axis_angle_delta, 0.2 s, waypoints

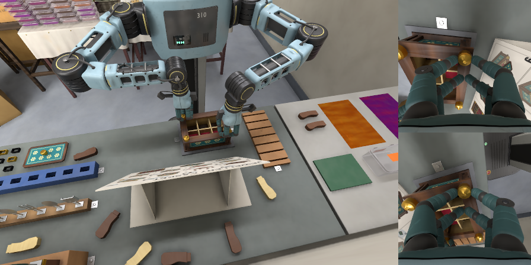R 340 -71 95, 3 10 -100, -96 28 0, 20, tips 18 -18 130, 19 18 130, -19 7 127, -19 -9 127. L 450 61 95, 1 -10 -99, 100 7 0, 20, tips 19 18 131, 19 -18 131, -19 -8 127, -19 8 127. Base. Camera 840 -119 691, -56 11 -82, 20 98 -1

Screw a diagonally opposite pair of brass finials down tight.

right position: 0.9 -0.6 0.0; rotation: 0.01 0.00 -1.00 36.1; gripper: 0.5; thumb: 0.0 0.6 -0.2; index: 0.0 -1.1 -0.4; middle: 0.0 0.0 0.0; ring: 0.0 0.1 0.0
left position: -1.1 0.3 0.0; rotation: 0.00 0.00 -1.00 36.0; gripper: 0.5; thumb: 0.0 -0.8 -0.2; index: 0.0 1.2 -0.4; middle: 0.0 0.1 0.0; ring: 0.0 -0.1 0.0
base: 0.0 0.0 0.0
